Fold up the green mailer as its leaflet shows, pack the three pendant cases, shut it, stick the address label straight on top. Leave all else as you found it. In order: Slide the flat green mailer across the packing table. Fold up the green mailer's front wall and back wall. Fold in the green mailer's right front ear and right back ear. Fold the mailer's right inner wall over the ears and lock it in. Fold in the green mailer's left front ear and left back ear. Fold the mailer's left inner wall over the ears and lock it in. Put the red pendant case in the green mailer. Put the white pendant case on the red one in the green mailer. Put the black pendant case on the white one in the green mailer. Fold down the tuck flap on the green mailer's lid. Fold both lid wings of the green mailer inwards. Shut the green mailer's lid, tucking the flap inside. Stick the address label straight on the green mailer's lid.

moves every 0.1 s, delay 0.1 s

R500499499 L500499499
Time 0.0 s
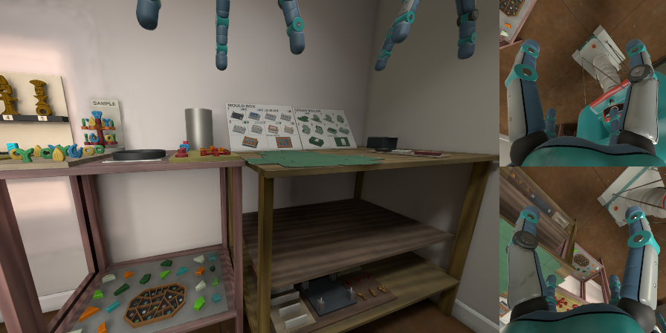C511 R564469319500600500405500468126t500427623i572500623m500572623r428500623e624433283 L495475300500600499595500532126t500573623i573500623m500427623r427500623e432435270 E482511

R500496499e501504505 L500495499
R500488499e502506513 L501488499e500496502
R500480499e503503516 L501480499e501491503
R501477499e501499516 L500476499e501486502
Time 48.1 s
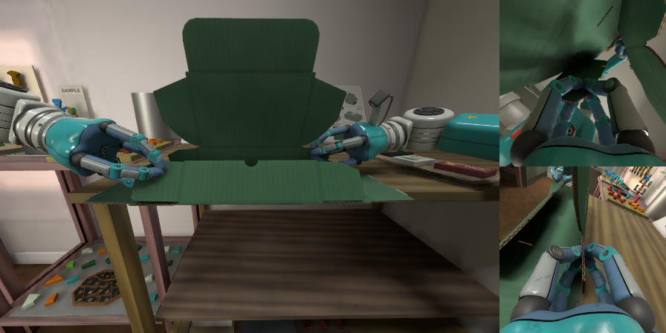C518 R533518340403523499508538592000t500493622i507500623m500507622r492500623e620510277 L465520312592539504500490599001t500508622i508500623m500494622r494500623e367469267 E500517

R501500499501500500500t499528476i461498456m498465466r541499448 L499502493517507497500i458498444r537497461
Rt499528476i461498456m498465466r541499448 L499502494517507498500i458498444r537497461
R501501499501500500500t499528476i461498456m498465467r541499448 L500502494518507498500i458498443r537497461
R501501499501500500500t499528476i461498456m498465467r541499448 L500502494518508498500i458498443r536497461
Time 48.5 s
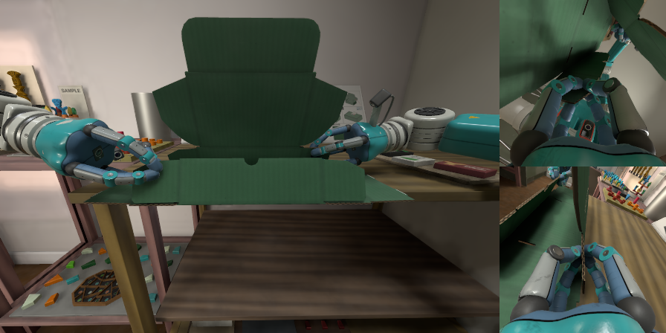C518 R533518340403522499508537593000t500493622i507500623m500507622r492500623e620511277 L465520310594534504509465593001t500508622i508500623m500494622r494500623e365474264 E500517

R501500499501500500500t499528476i461498456m498465467r541499448 L500502494517508499500i458498443r536497461
Rt499528476i461498456m498465467r541499448 L500502494517508500500i458498443r536497461e499506498
R501501499501500500500t499528476i461498456m498465467r541499448 L500502494518508500500i458498443r536497461e499505498
Rt499528476i461498456m498465467r541499448 L500502494518508500500i458498443r536497461e499506498
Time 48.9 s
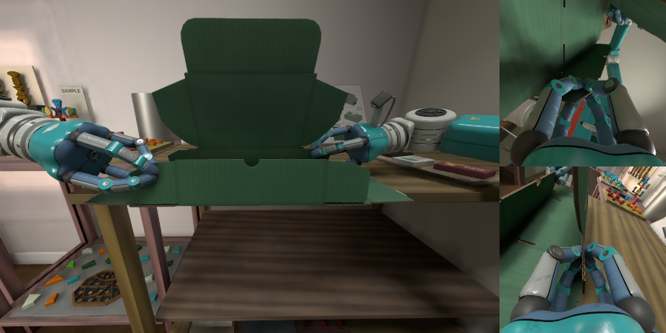C518 R533519339402522500508536593000t500493622i507500623m500507622r492500623e621511276 L465520308595532501519442579001t500508622i508500623m500494622r494500622e364477262 E500517

R501501499501500500500t499528476i461498456m498465467r541499447 L500502495518508500500i458498443r537497460e499504499
Rt499528476i461498456m498465467r541499447 L500503495517508501500i458498443r537497461e499503499
R501500499501499500500t499528476i461498456m498465467r541499447 L500502495517507502500i458498443r537497461
Rt499528476i461498456m498465467r541499447 L500503495518507502500i458498443r537497461
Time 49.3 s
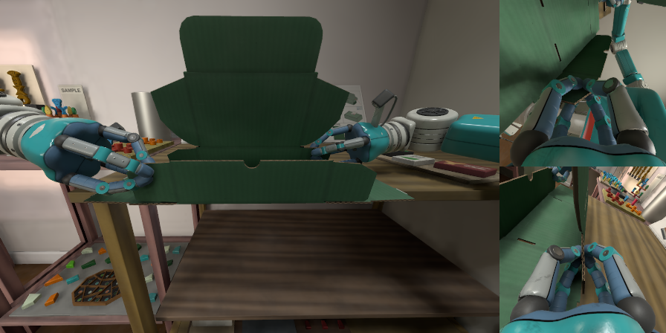C518 R533518339402522500508534594001t500493622i507500623m500507622r492500623e621511276 L465520306594533498528423557001t500508622i508500623m500494622r494500622e364478262 E500517

R501501499501500500500t499528476i461498456m498465468r541499447 L500502495517508502500i458498443r537497461
Rt499528476i461498456m498465468r541499447 L500502496514506502500i458498443r537497461
Rt499528476i461498456m498465468r541499447 L500502497510504501500t500479484i458498442r537497461
Rt499528476i461498456m498465468r541499447 Li458498442r536497461
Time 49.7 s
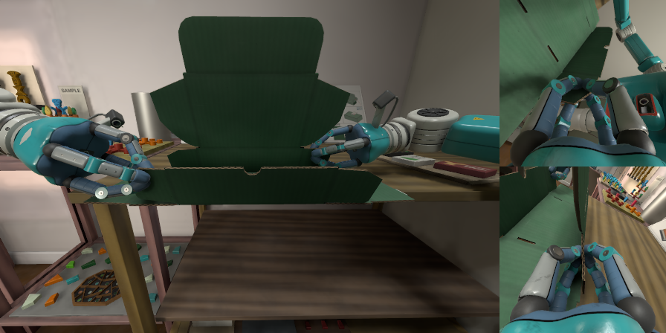C518 R533518339402522500508532594000t500493622i507500623m500507622r492500623e621512275 L465520304593536497534414538001t500508622i508500623m500494622r494500622e363478261 E500517

Rt499528476i461498456m498465468r541499447 L500501500502502500500i458498442r536497461
Rt499528476i461498456m498465468r541499446 L500501500i458498442r536497461
Rt499528476i461498456m497465468r541499446 Li458498442r536497461
Rt499528476i461498456m497466468r541499446 Li458498442r536497461
R501501500t499528476i461498456m497466468r541499446 Li458498442r536497461
R501502500t499528476i461498456m497466469r541499446 L500502500t500483489i462499459m500534469r530498473
Rt499528476i461498456m497466469r541499446 Lt500494497i483499490m500514492r512498493
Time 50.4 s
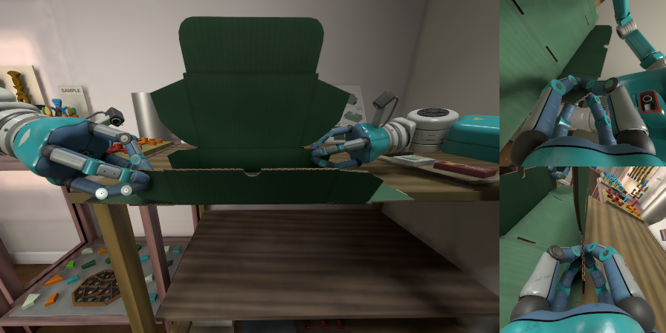C518 R533519339402522500508532594000t500493622i507500623m500507622r492500623e621512275 L465520304593536496535412533001t500508622i508500623m500494622r494500622e363479261 E500517

Rt499528476i461498456m497466469r541499446 Lt500501500i501500500m500499500r499500500
Rt499528476i461498456m497466469r541499446 L499502500t500502500i502500500m500498500r498500500
Rt499528476i461498457m497466469r541499446 L498501500t500499499i500500499m500501499r501500499
Rt499528477i461498457m497466470r541499446 L494498501t500500499i501500499m500500499r500500499
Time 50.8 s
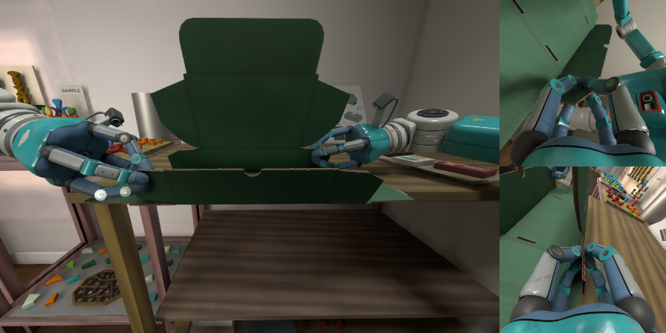C518 R534519339402522500507532594001t500493622i507500623m500507622r492500623e621512275 L465520303593536496535412533006t500510622i510500623m500492623r491500623e363479261 E500517

Rt499528477i461498457m497466470r541499446 L489494501t500503500i504500500m500497500r498500500
Rt499528476i461498457m497466470r541499446 L484490501501500501500t500513500i513500499m500486499r486500499
Rt499528476i461498457m497466470r541499446 L482489500503501501500t500508501i507500500m500491500r491500500
Rt499528476i461498457m497466470r541499446 L486491501508504501500t500511501i511500500m500488500r486500500
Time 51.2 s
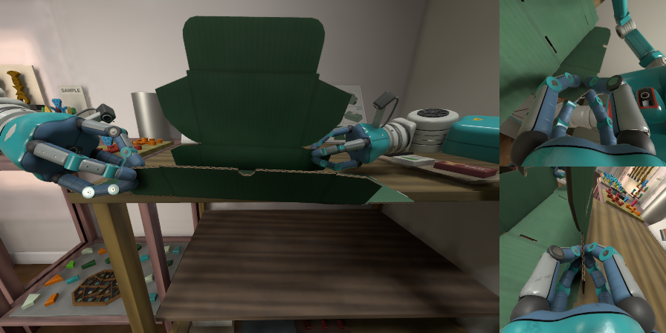C518 R534519339402522500507532594001t500493622i507500623m500507622r493500623e621512275 L461518304593537497536413533014t500515622i515500623m500488623r488500623e362477258 E500517

Rt499528476i461498457m497466470r541499445 L491494502513507502500t500504501i505500501m500494501r494500501
Rt499528476i461498457m497466470r541499445 L495496501515509502500t500505500i507500500m500493500r493500500
Rt499528476i461498457m497466470r541499445 L496496501516510502500t500503500i504500500
Rt499528476i461498457m497466470r541499445 L497497501516509503500t500504500i505500500m500494500r495500500
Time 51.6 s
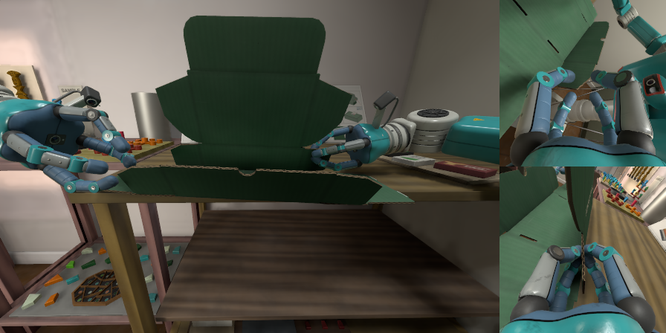C518 R534519339402522500507532594001t500493622i507500623m500507622r493500623e621512275 L456516304592539495540410518033t500524623i523500623m500478623r477500623e361475255 E500517

Rt499528476i461498457m497466470r541498445 L498498501516509503500t500504500i504500500r496500500
Rt499528476i461498457m497466470r541498445 L498498501516509502500t500504500i504500500m500495500r496500500e502498504
Rt499528476i461498457m497466471r541498445 L498498502516509502500t500504500i504500500r496500500
Rt499528476i461498457m497466471r541498445 L498497501516509503500t500504500i504500500m500496500r496500500
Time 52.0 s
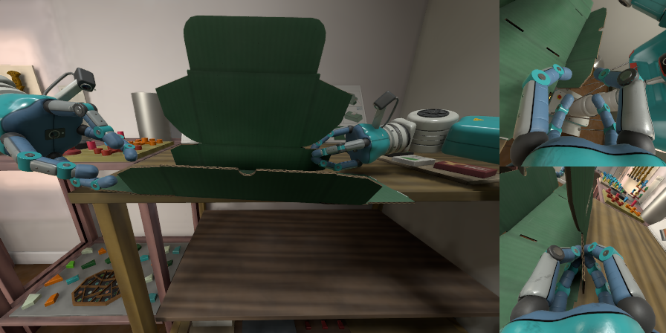C518 R534519339402521500507532594001t500493622i507500623m500507622r493500623e621512275 L455515305589545492544411487045t500529623i529500623m500471623r472500623e361475256 E500517

Rt499528476i461498457m497466471r541498445 L499497501515509503500t500504500i504500500m500496500r496500500
Rt499528476i461498457m497466471r541498445 L499498501516509502500t500503500i504500500m500496500r496500500
Rt499528476i461498457m497466470r541498444 L499498501516509502500t500504500i504500500m500496500r496500500
Rt499528476i461498457m497467470r541498444 L498498501516509503500m500497500r496500500
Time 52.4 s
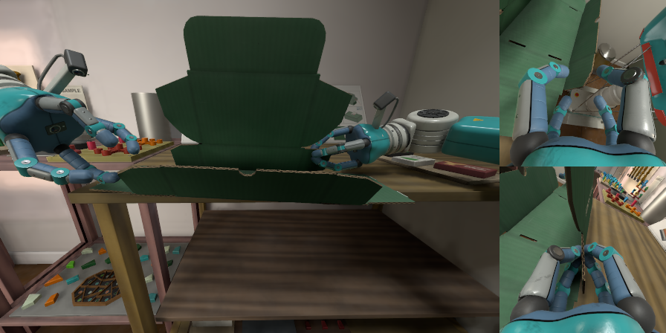C518 R534519339402521500507532594001t500493622i507500623m500507622r493500623e621512275 L454515306586551492544420460054t500534623i533500623m500467623r467500623e361474257 E500517

Rt499528476i461498457m497467470r541498444 L499498501516509503500t500504500i504500500m500496500r496500500
Rt499528476i461498457m497467471r541498444 L499498501516509502500
Rt499528476i461498457m497467471r541498444 L499498501515509502500t500504500i504500500m500496500r496500500
Rt499528476i461498457m497467471r541498444 L498498501515509503500i504500500m500496500
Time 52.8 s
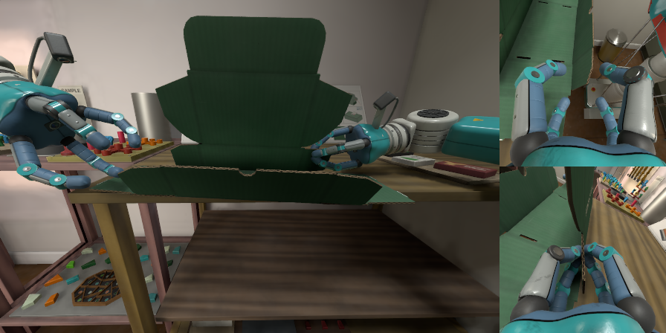C518 R534519339402521500507532594001t500493622i507500623m500507622r493500623e621512275 L453515306583556493540434436062t500538623i537500623m500463623r463500623e361474257 E500517

Rt499528476i461498457m497467471r541498444 L498498501516509503500t500503500i504500500m500496500r496500500e500495499
Rt499528476i461498457m497467471r541498444 L499498501516509503500t500504500i504500500m500496500r496500500
Rt499528476i461498457m497467471r541498444 L499498502516509504500i504500500m500496500r496500500
Rt499528476i461498457m497467471r541498444 L499498502515510504500t500505500i505500500m500495500r495500500
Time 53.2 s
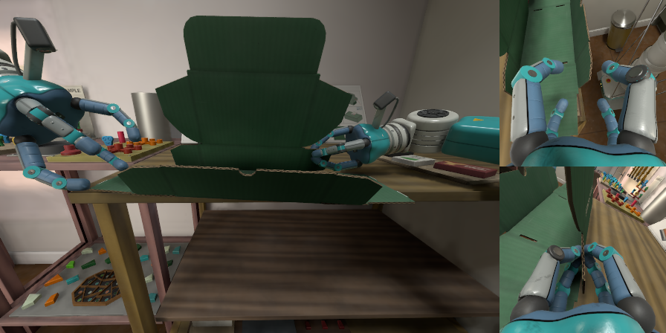C518 R534519339402521500507532594001t500493622i507500623m500507622r493500623e621512275 L452514307579561496532453418070t500542623i541500623m500459623r459500623e361473257 E500517

Rt499528476i461497457m497467471r541498444 L499498502515510504500
Rt499528475i461497457m497467471r541498443 L499499502515509504500t500506500i506500500m500494500r494500500
Rt499528476i461497457m497467471r541498443 L500499502515509505500t500503500i504500500m500496500r496500500
Rt499528476i461497457m497467471r541498443 L500499503514509505500t500507500i507500500m500493500r492500500
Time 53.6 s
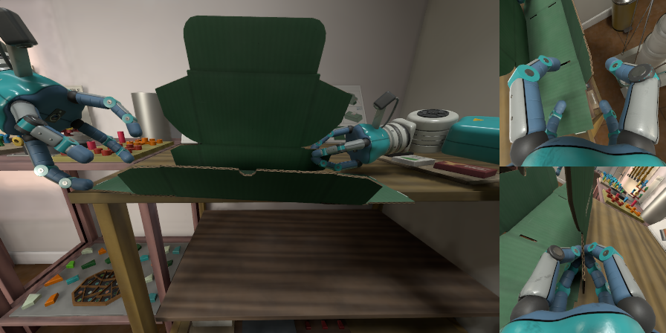C518 R534519339402521500507532594001t500493622i507500623m500507622r493500623e621512275 L452514308574567500522475405080t500547623i546500623m500454623r454500623e362472257 E500517

Rt499528476i461497457m497467472r541498443 L500499504512508506500t500503500i504500500m500496500r496500500
Rt499528476i461497457m497467472r541498443 L500500504510507506500t500508500i508500500m500491500r492500500
Rt498528476i461497457m497467472r541498443 L501500504509506506500t500503500i504500500m500496500r497500500
Rt498528476i461497457m497467472r541498443 L501501504506505507500t500509500i509500500m500491500r491500500
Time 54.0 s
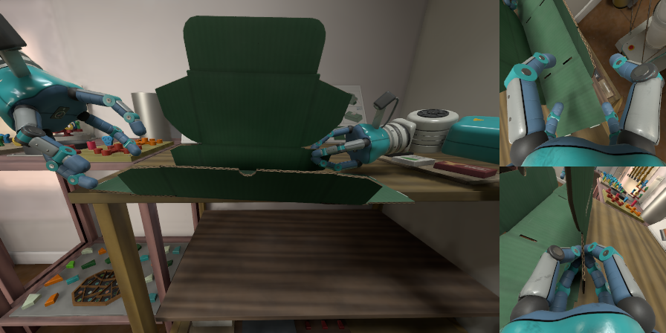C518 R534519339402521500507532594001t500493622i507500623m500507622r493500623e621512275 L451515310568573504511495401093t500553623i553500623m500447623r447500623e362472259 E500517

Rt498528476i461497458m497467472r541498443 L501501504504503507500t500502500i502500500m500498500r497500500
Rt498528476i461497458m497467472r541498443 L502501505502502507500t500509500i509500500m500491500r490500500
Rt498528476i461497458m497467472r541498443 L502500505501501507500t500502500i502500500m500498500r498500500
Rt498528476i461497458m496467472r541498443 L502501505500500507500t500509500i510500500m500491500r491500500
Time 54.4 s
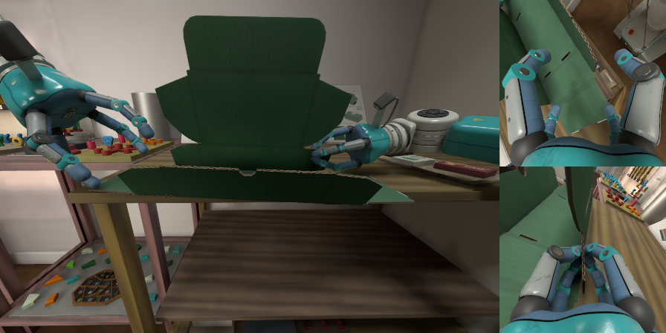C518 R534519339402521500507532594001t500493622i507500623m500507622r493500623e621512275 L452516312561579505505503400107t500560623i560500624m500440623r440500624e365471263 E500517

Rt498528476i461497458m496467473r541498443 L502501505499499507500t500502500i503500500m500497500r498500500
Rt498528476i461497458m496467473r541498443 L503501505499499507500t500509499i510500499m500490499r490500499
Rt498528476i461497458m496467473r541498443 L503502505499500507500t500502500i502500500m500497500r497500500
Rt498528476i461497457m496467472r541498442 L502502505499500507500t500510497i509500497m500491497r490500497e510495512
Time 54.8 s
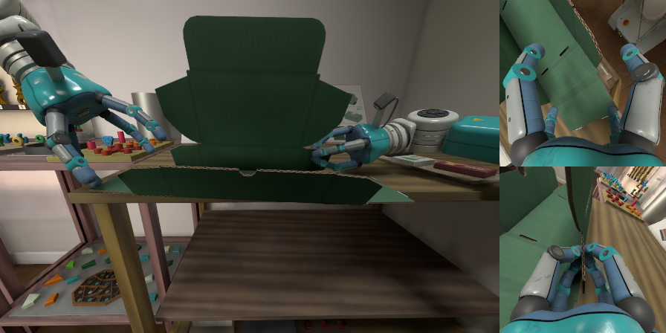C518 R534519339402521500507532594001t500493622i507500623m500507622r493500623e621512275 L453517314552585504505502400122t500567623i568500624m500432623r433500624e368470268 E500517

Rt498528476i461497457m496467472r541498442 L502501505499499507500t500502500i502500500m500498500r498500500
Rt498528476i461497458m496468472r541498442 L502501504499499505500t500509496i509500496m500491496r491500496
Rt498528476i461497458m496468472r541498442 L501501502499500503500
Rt498528476i461497458m496468472r541498442 L501500500r495500497
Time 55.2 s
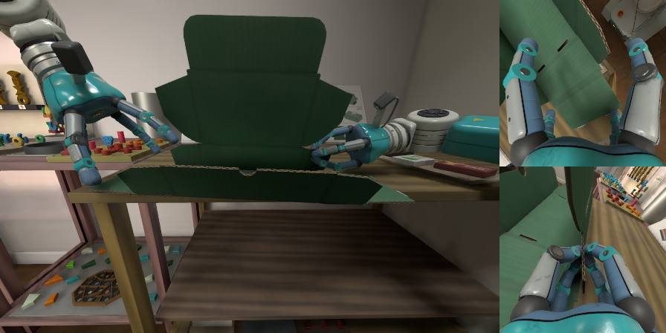C518 R534519339402521500507532594001t500493622i507500623m500507622r493500623e621512275 L453518317544590503506501400126t500575622i575500622m500425622r425500622e372468272 E500517

Rt498528476i461497458m496468473r541498442 L501499500500500501500
Rt498528476i461497458m496468473r541498442
Rt498528476i461497458m496468473r541498442
Rt498528476i461497458m496468473r541498442
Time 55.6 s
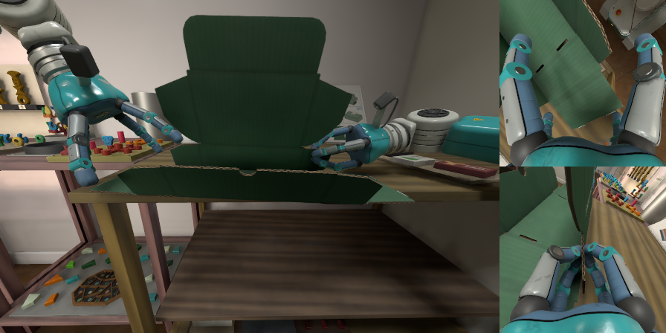C518 R534519339402521500507532594001t500493622i507500623m500507622r493500623e621512275 L453519317542591502505500400126t500580619i580500619m500420619r420500619e373468273 E500517

Rt498528476i461497458m496468473r541498442 L501499503501502501500
Rt498528476i461497458m496468473r541498442 L504501505501503502500
Rt498528476i461497458m496468473r541498442 L508503506501503499500
Rt498528476i461497458m496468473r541498442 L511503505501503495500
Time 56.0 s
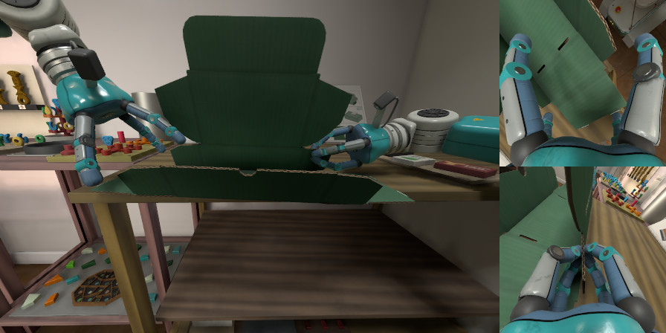C518 R534519339402521500507532594001t500493622i507500623m500507622r493500623e621512275 L455519319541591502502501400126t500580619i580500619m500420619r420500619e374469275 E500517

Rt498528476i461497458m496468473r541498442 L515502502501502494500
Rt498528476i461497458m496468473r541498442 L518500499501501495500
Rt498528476i461497458m496468473r541498441 L516499498
Rt498528476i461497458m496468473r541498441 L512499499500500498500
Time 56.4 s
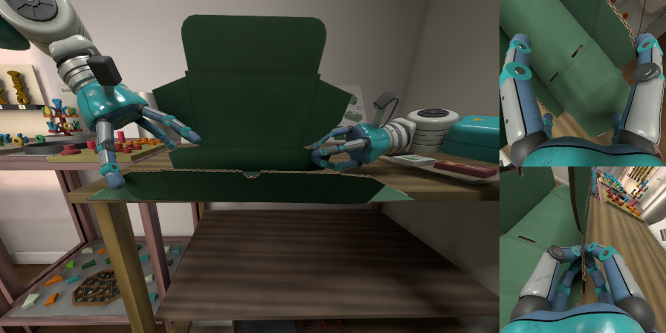C518 R534519339402521500507532594001t500493622i507500623m500507622r493500623e621512275 L461520319548588502500502400126t500581619i580500619m500420619r420500619e376472277 E500517

R500501501497500499500t498528476i461497458m496468473r541498441 L508499501501498499500
R501500502494500499500t498528476i461497458m496468473r541498441 L507499503502496500500
R501500504490500500500t498528476i461497458m496468473r541498441 L508498506501496500500
R501500505486500501500t498528476i461497458m496468473r541498441 L509498507500495499500
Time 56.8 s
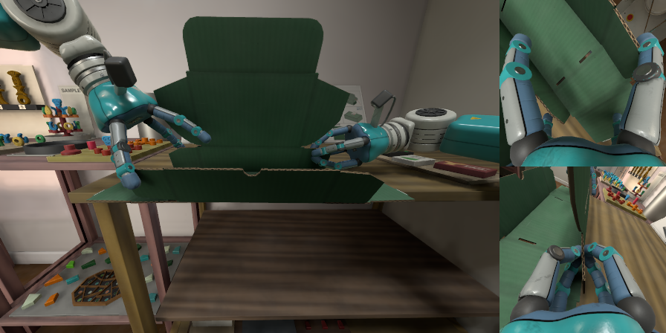C518 R534518340402522499508538592001t500493622i507500623m500507622r493500623e621511276 L465520320548588505503504400126t500581618i580500619m500420619r420500619e378472279 E500517

R500500506485500500500t498528476i461497458m496468473r541498441 L509498507499495498500t500498501
R500501506484500500500t498528476i461497458m496468473r541498441 L509498507498496498500
R500501506484500500500t498528476i461497458m496468473r541498441 L509498507498497499500t500496502
R500502505485500500500t498528476i461497458m496468473r541498441 L508499507497497500500
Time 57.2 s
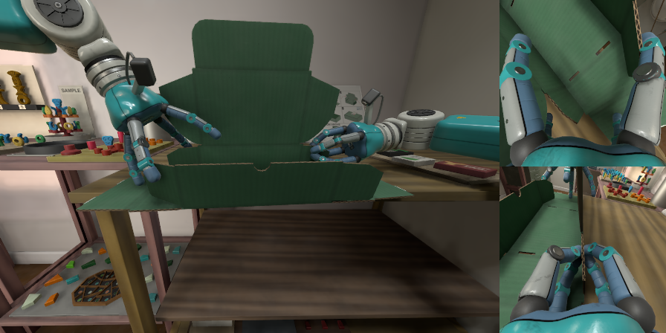C518 R534518342402520495507557582001t500493622i507500623m500507622r493500623e618509279 L468520324550587506509501400126t500582618i580500619m500420619r420500619e380473282 E500517

R500502504488500500500t498528476i461497458m496468473r541498441 L506500505498497500500
R500502502491499500500t498528476i462497458m496468473r541498441 L504500504499498500500t500499501i502500499m500498499r498500499
R500502500t498528476i461497458m496468473r541498441 L505501501500499498500t500499500i502500498
R500502500498500500500t498528476i462497458m496468473r541498441 L506503500500500496500m500499499
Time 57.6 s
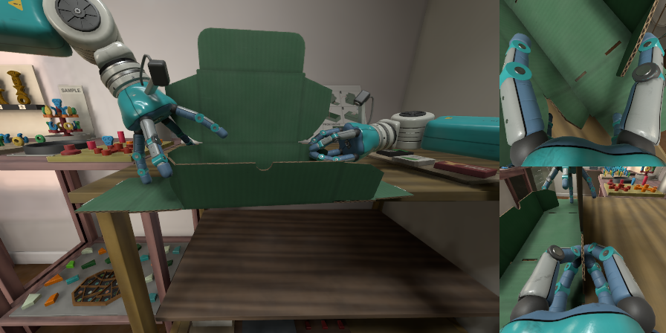C518 R534518344402519491507568573001t500493622i507500623m500507622r493500623e616508282 L470520326550587505512498401126t500582618i581500619m500419618r419500618e383473284 E500517

Rt498528476i461497458m496468473r541498441 L504503499i501500499
Rt498528476i462497458m496468473r541498441 L502504499500500498500
Rt498528476i462497458m496468473r541498441 Lt500499501r504500502
Rt498528476i462497458m496468473r541498441
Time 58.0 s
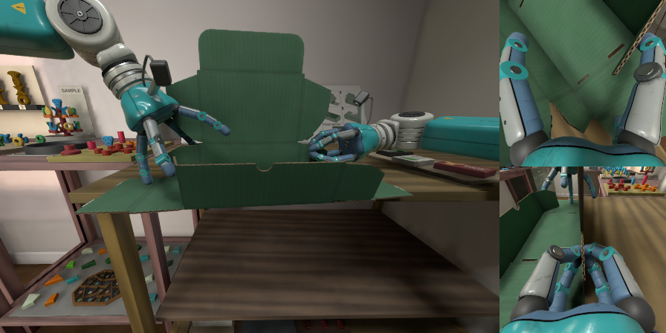C518 R534518344402519491507569572001t500493622i507500623m500507622r493500623e615508282 L472520326552585505511499401126t500581618i582500617m500418618r415500616e383474285 E500517

Rt498528476i462497458m496468473r541498441 Lt500499501r505500502
Rt498528476i462497458m496468473r541498441 Lt500501500i501500499m500498499r504500502
Rt498528476i462497458m496468474r541498442 L500501498
Rt498528476i462497458m496468474r541498442 L499498497t500503498i504500498m500496498r502500501
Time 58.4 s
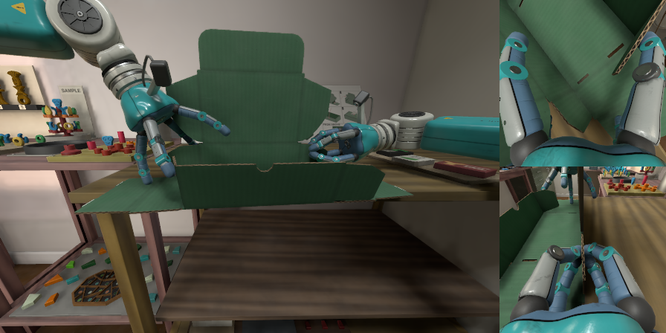C518 R534518344402519491507569572001t500493622i507500623m500507622r493500623e615508282 L471520326552586505511499401126t500583617i582500617m500418617r415500616e384474285 E500517

R500503497502500500500t498528476i461497458m496468474r541498442 L497494494t500503497i503500498m500497498r501500500
R500503495506501500500t498528476i461497458m496468473r541498441 L494492491500500499500t500503497i503500498m500497498r499500499
R499503494510502501500t498528476i462497458m496468473r541498441 L492494487500499501500t500505496i504500497m500496497r496500497e491491492
R499503493513502501500t498528476i462497458m496468473r541498441 L492498485501497504500t500505496i504500497m500496497r494500496
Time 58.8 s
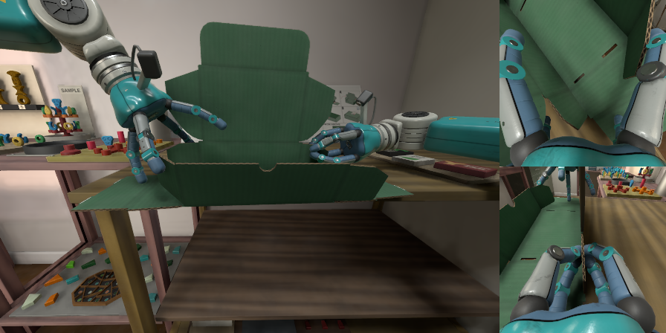C518 R534518343402519494507564576001t500493622i507500623m500507622r493500623e616509281 L470518323552585504511498401126t500587614i586500615m500414615r416500616e381473283 E500517

R500504492515502500500t498528476i461497458m496468473r541498441 L493502486501495508500i504500497m500496497r494500496
R499504493515502500500t498528476i461497458m496468473r541498441 L494506488501494511500t500501499
R499504495511502501500t498528476i462496458m496468473r541498441 L495506491501494511500
R499503496508501501500t498528476i461496458m496468473r541498441 L497504494501495508500i501500499m500499499
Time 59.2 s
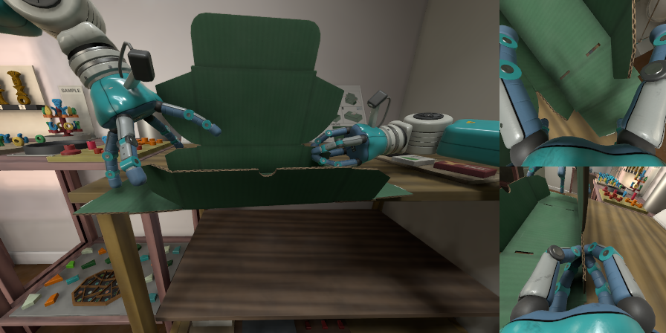C518 R534518341402518500509547588001t500493622i507500623m500507622r493500623e620512277 L467520318540591509519502402126t500591611i590500612m500410612r411500612e380468281 E500517

Rt498528476i461496458m496468473r541498441 L498501497
R499502500t498528476i462496458m496468473r541498441 L499500499500500501500
Rt498528476i462496458m496468473r541498441
Rt498528476i462496458m496468473r541498441
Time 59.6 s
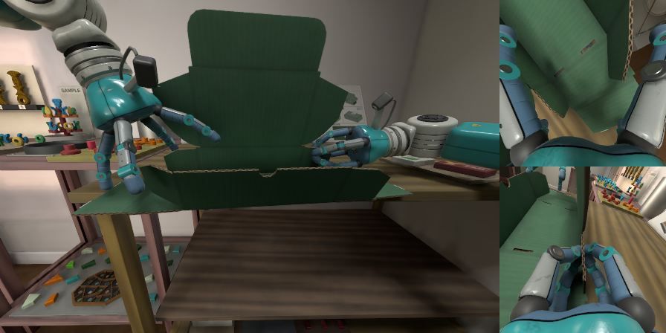C518 R534519340401517502509542590001t500493622i507500623m500507622r493500623e620514275 L466521316535593511521503402126t500591611i590500612m500410611r410500612e381467282 E500517

Rt498528476i462496458m496468473r541498441
R499501502496501499500t498528476i462496458m496468473r541498441 L502499497500499500500
R499500503493501498500t498528476i462496458m496468473r541498441 L505499493500497499500
R499500502495500499500t498528476i462496458m496468473r541498441 L508499489500496499500
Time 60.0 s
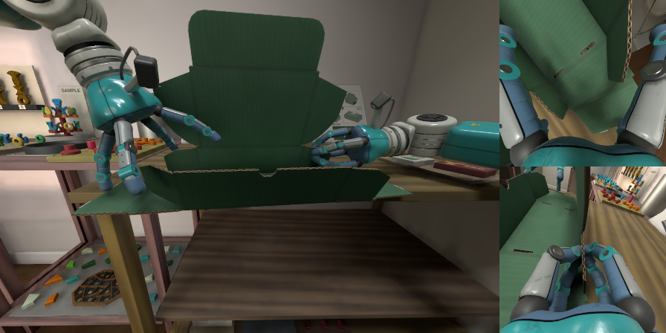C518 R534518341402517502510546588001t500493622i507500623m500507622r493500623e620513275 L466521316535593511523503403126t500591611i590500612m500410611r410500612e381467282 E500517

Rt498528476i462496458m496468473r541498441 L510500489500495499500
R500501500t498528476i462496458m496468473r541498441 L513500493501493498500
Rt498528476i462496458m496468473r541498441 L514499499502492497500
Rt498528477i462496459m496468474r541498442 L512499502501493498500
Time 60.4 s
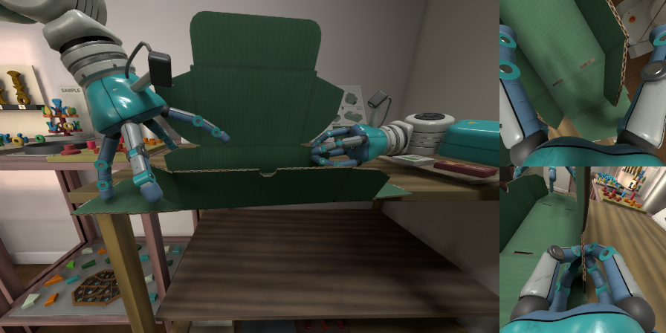C518 R534518341402518501509548587001t500493622i507500623m500507622r493500623e620512276 L471521312536592516532504405126t500591611i590500612m500410611r410500612e383467283 E500517

R500501500499500499500t498528476i462496458m496468473r541498441 L509499502501496499500
R500501501497501499500t498528477i462496459m496468474r541498442e501495502 L504499505500499500500
R500500502494501499500t498527477i462496458m496468473r541498441 L501500508499501501500
R500499503491502499500t498527477i462496458m496468473r541498441 L500501511499503502500
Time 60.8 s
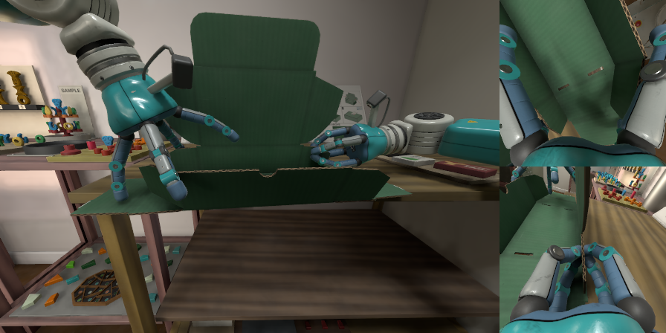C518 R534518341402518501510549586001t500493622i507500623m500507622r493500623e620511276 L474521314537591518536504407126t500591611i590500612m500410611r410500612e385467285 E500517

R499499504489502499500t498527478i462496459m496468474r541498442 L500501514498505502500
R500499505488502499500t498528477i462496459m495468474r541498442 L500501515498506503500
R500499505489501499500t498528477i462496459m495468474r541498442 L499502515498506503500
R499500503491501499500t498528476i462496458m495468474r541498441 L499501512498505503500
